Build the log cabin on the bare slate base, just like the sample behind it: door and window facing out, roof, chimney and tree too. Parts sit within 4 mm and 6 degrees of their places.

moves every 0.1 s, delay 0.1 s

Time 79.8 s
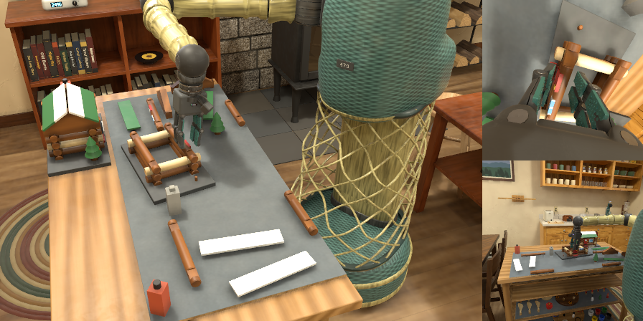C535 R464679544488599494411486457036e433622659

R549485466502503498508
R554497462502503497500e511497441
R554502461501503497500e514501441
R554507462501503497500e517504441
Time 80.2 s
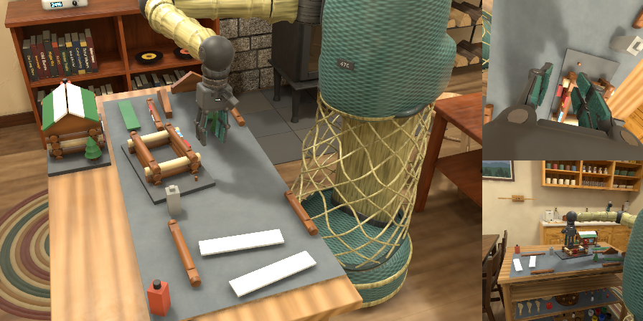C535 R485674528491600497409490460044e437619634

R553509462501503498500e520504442
R553513461501503498500e523507443
R552515462500502497500e526509445
R552515462500502497500e527509449
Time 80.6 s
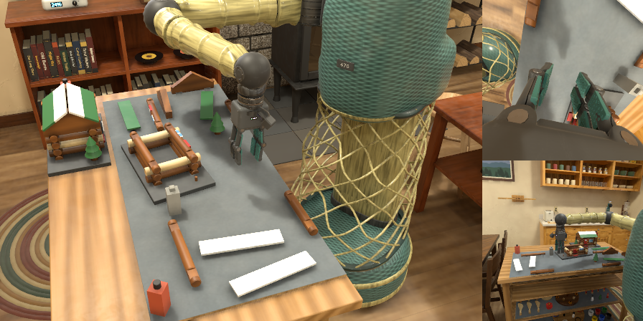C535 R508678510494600499407494464044e446622608

R551516463500503497500e530510450
R548518465500503497500e530513455
R544518468500502497500e529515460
R532516476
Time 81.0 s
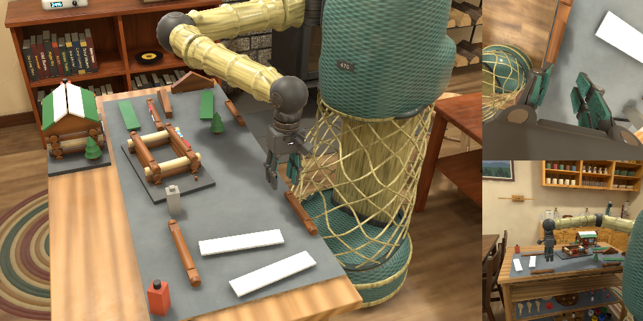C535 R527685496498600500405498468044e456625591

R519513486499501499500
R507507495
hold
hold
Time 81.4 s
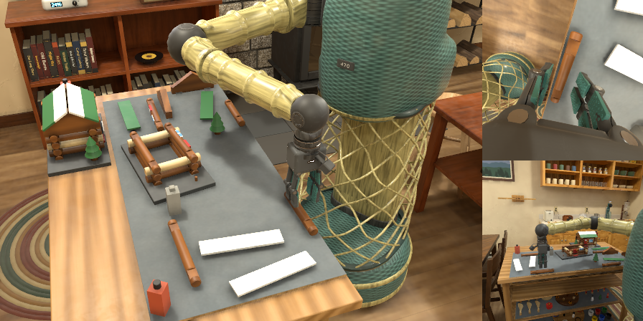C535 R536690488500600500405500469044e463629583

R500500499
R500502499
R500509500
R499518501
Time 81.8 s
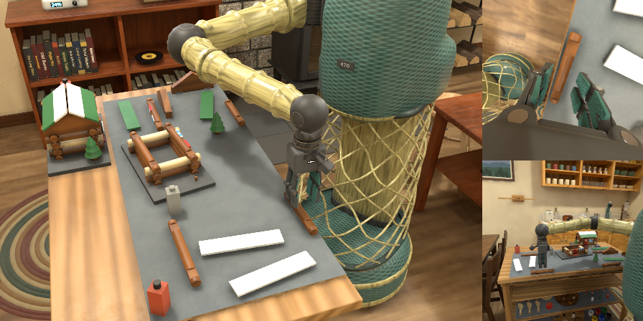C535 R536691488500600500405500469044e463630582

R499522500
R500522500
R500517500
R500512500e500510501
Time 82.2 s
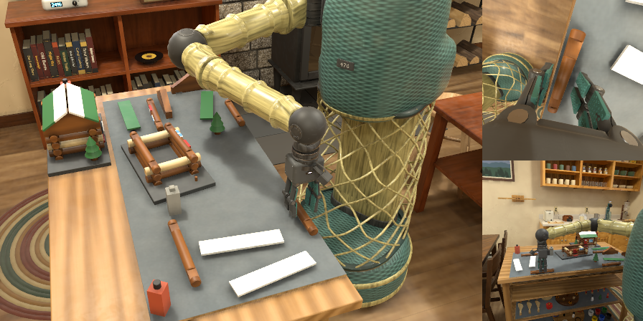C535 R536700488500600500405500469044e463634583

R500506500
R500502501500500500471
hold
hold
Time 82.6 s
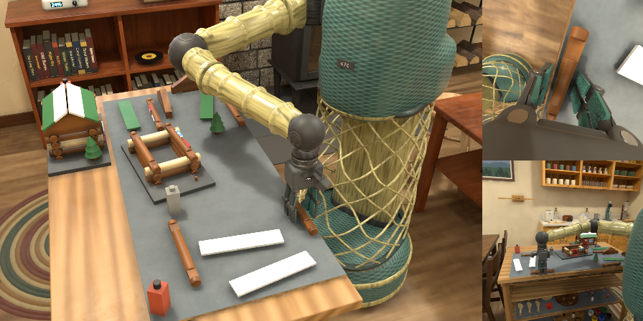C535 R536703488500600500405500469041e463636583

hold
R500498500
R499491501500501500500
R495482504500503500490
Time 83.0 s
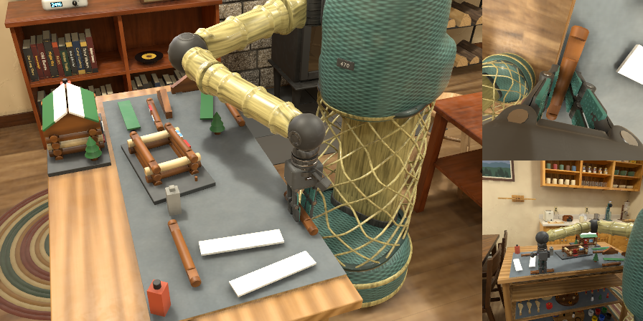C535 R536702488500600500405500469022e463635583

R483475513500507500500
R469472522500512500500
R458475530500516500500
R451480535501519500500e468492546
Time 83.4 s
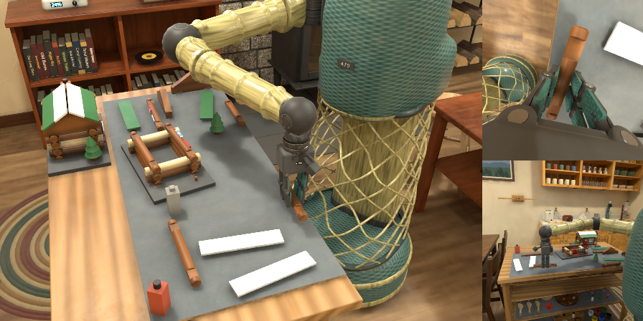C535 R529693494499600499402499480022e457630590

R448484537501520500500e469497551
R448487538501520500500e472496552
R447489538501521500500
R447491538501521500500
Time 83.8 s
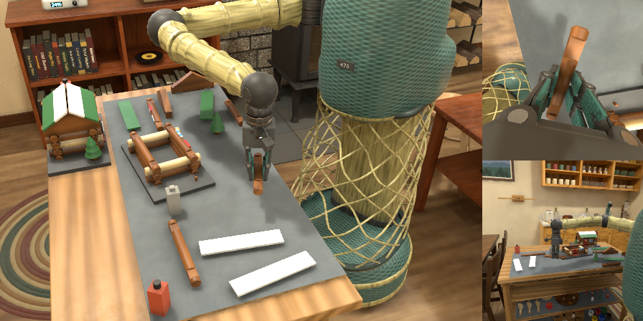C535 R504684513500600499401500513022e441626619

R446492538501521500500e480497556
R447493538501521500500e483500556
R447495538501521500500e486499556
R447495538500521500500e490497554
